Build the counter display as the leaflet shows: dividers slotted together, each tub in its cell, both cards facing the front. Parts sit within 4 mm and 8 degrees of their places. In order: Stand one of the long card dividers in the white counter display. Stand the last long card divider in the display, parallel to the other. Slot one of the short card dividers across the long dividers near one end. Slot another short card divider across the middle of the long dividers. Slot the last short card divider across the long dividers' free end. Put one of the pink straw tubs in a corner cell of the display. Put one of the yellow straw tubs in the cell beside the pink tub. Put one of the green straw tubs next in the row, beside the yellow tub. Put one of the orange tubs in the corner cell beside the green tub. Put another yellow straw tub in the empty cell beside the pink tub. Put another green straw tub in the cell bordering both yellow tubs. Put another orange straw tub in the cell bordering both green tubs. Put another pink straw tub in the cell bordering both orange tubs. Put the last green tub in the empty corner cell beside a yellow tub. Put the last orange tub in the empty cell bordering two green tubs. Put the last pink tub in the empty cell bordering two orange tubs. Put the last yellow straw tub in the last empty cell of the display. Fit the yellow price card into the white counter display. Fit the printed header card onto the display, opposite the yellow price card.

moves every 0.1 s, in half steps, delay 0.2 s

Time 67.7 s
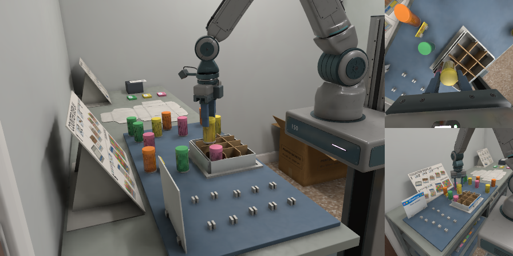C519 R510580490500600500546500589040e570456489

hold
hold
hold
hold
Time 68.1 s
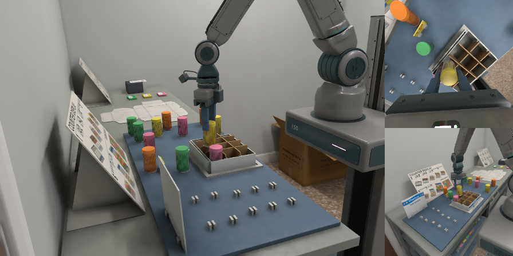C519 R510582490500600500546500589040e568457489

R501502502
R501508502
R501526502
R500542500
R500554500
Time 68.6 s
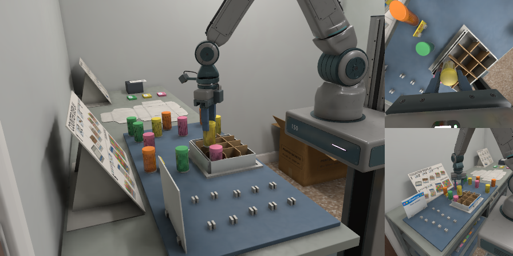C519 R510583490500600500546500589040e568458489

R500556500
R500550500
R500540500
R500524500
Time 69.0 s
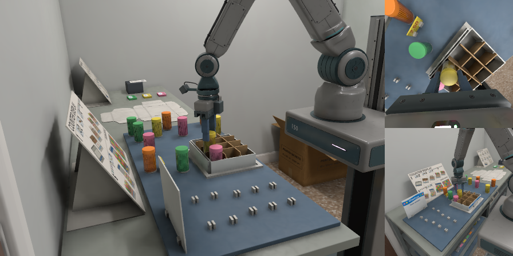C519 R510593490500600500546500589040e561462489

R500512500
R500504500
hold
hold
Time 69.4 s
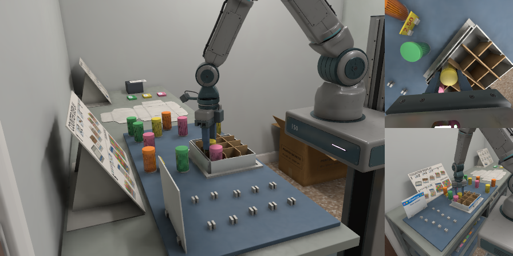C519 R510598490500600500546500589040e557465488

R500500500500500500522
hold
hold
hold
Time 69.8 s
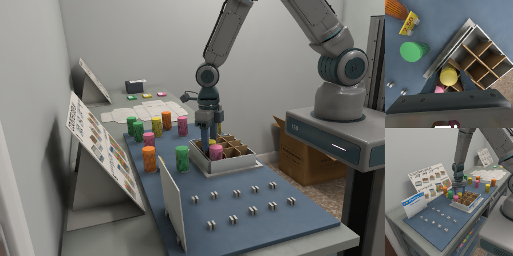C519 R510599490500600500546500589062e557465488

R500498500
R500488500
R501476502
R498454504
R490442511
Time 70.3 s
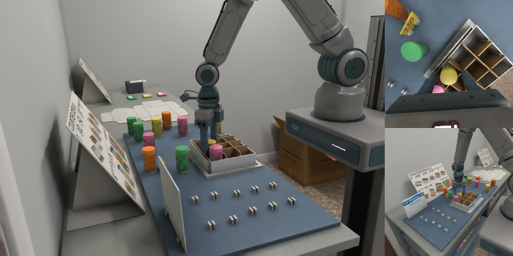C519 R510597490500600500546500589062e558464488

R468452532502500503500
R446474556504500507500
R420492582506500510500
R406498598506500513500
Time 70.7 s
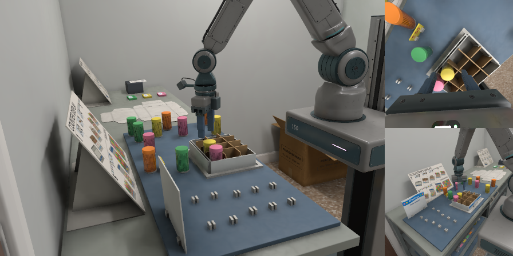C519 R506588494498600501546500589062e563461490

R400500607506502513500
R398500608506502513500
R398500608506500513500
R398500608507500515500
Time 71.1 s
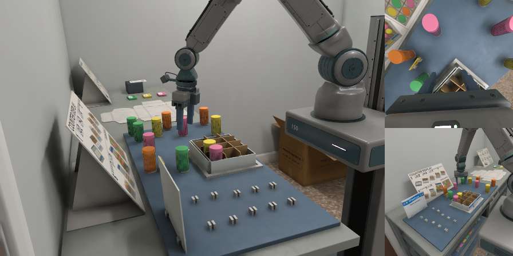C519 R488587513491599505546500589062e555466496

R398500608507500515500
R397500606509500513500
R397500606509500513500
R397500606507500515500
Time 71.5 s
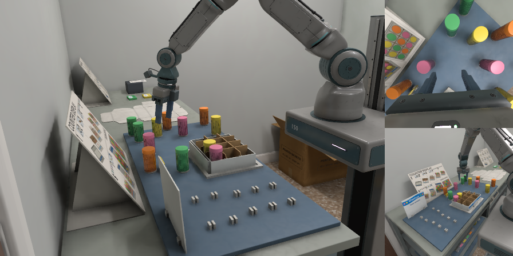C519 R465587538481598510546500589062e543478508

R399500605507500515500
R401500604507500515500
R409498594506500513500
R421500581505500511500
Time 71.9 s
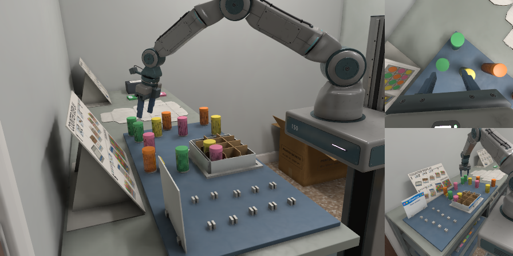C519 R447587556474595514546500589062e536489516

R442504558504500509500
R463510535
R482516516502500503500
R493522507
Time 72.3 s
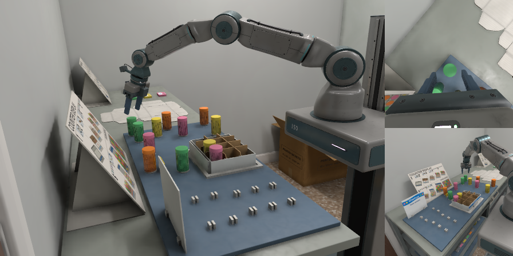C519 R433588571468593516546500589062e530508526

R498520501
R500512500
hold
hold
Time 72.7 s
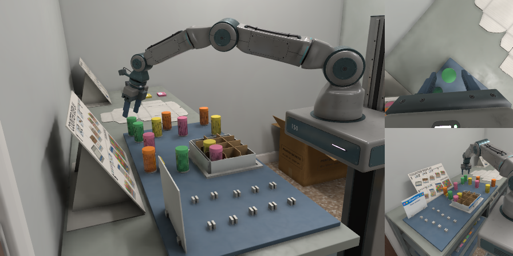C519 R432592572467593517546500589062e529513528

hold
R499508498
R499518498
R499530498
R500534500
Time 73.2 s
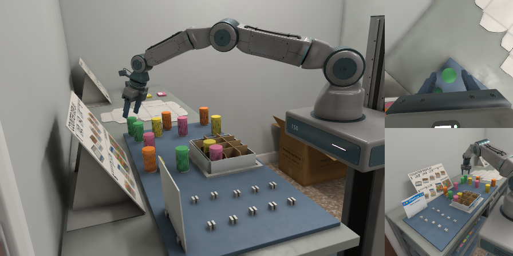C519 R432593572467593517546500589062e529514528

R500528500
R500518500
hold
hold
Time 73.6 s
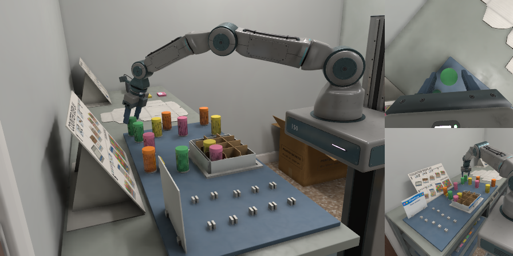C519 R431599572467593517546500589062e528517528

hold
R500500500500500500475
hold
hold
hold
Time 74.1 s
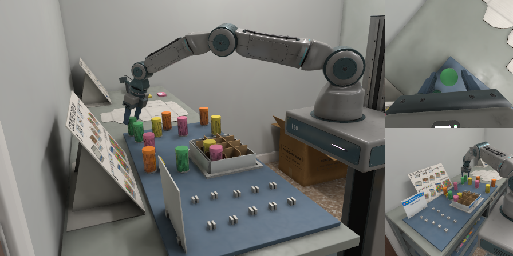C519 R431599572467593517546500589040e528518528

R502498499
R503490501
R502474499
R506440494
R517408482
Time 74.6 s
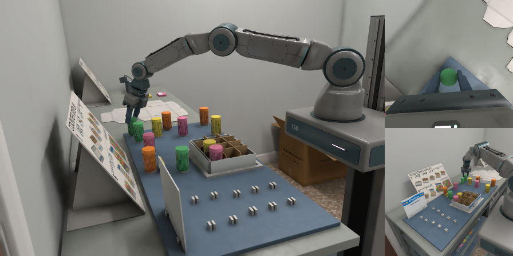C519 R432599572467593517546500589040e528517528

R544388457
R572390430
R592414410
R603444401
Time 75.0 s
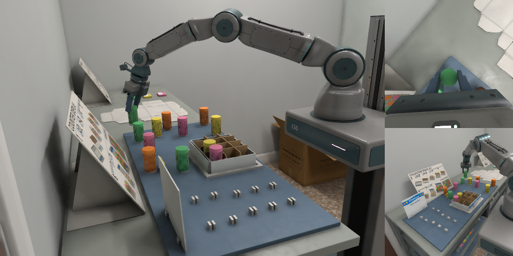C519 R435583569467593517546500589040e532502525

R606476399
R606492399
R606500399
R606502399
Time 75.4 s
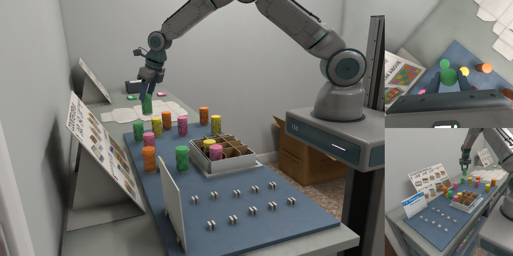C519 R455570550466592517546500589040e547475511

R606502399
R606500399
R604500400
R604500402
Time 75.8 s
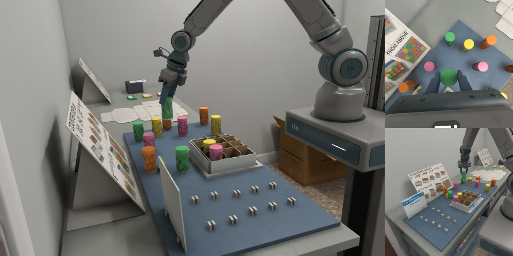C519 R476570530466593517546500589040e561461499

R595502411
R581504422
R559518443
R537534465
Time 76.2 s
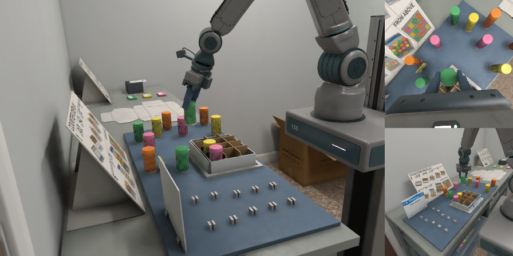C519 R496570511466593517546501589040e577453488

R518550484
R507552493
R502540499
R500522500
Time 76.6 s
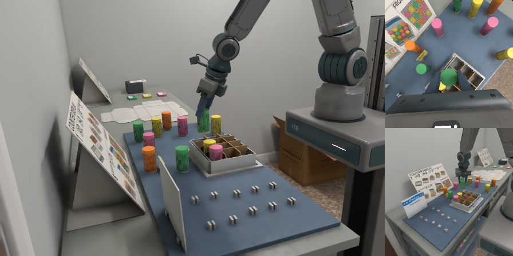C519 R505576503466593517546500589040e579453482

R500508500
hold
hold
hold
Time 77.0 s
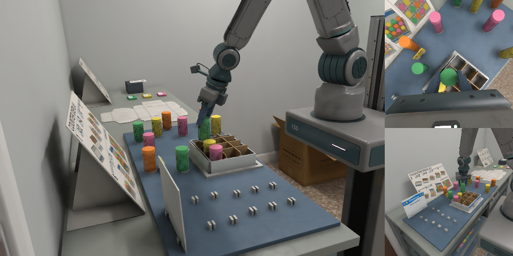C519 R505582502467593517546500589040e574455481

hold
R502502499500498500500
R503516498
R503532498
R502550499
R500560500
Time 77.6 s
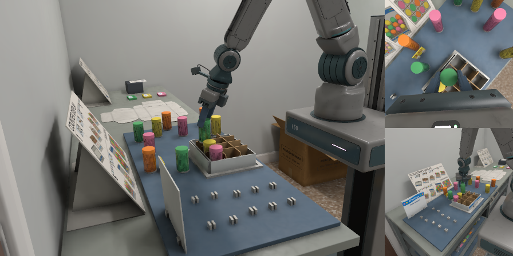C519 R506584502467593517545500589040e574456481

R501560502
R500548500
R500530500
R500516500
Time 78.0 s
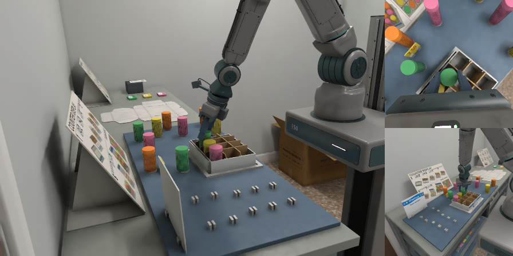C519 R506595502467593517545500589040e565462479

hold
hold
hold
R500502500502500499522
hold
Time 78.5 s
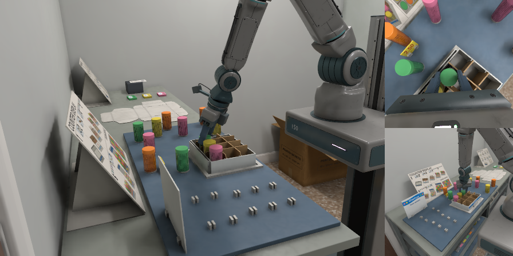C519 R506598502466593517545500589040e561464478

R499500498500500500500
hold
R500494500
R500484500
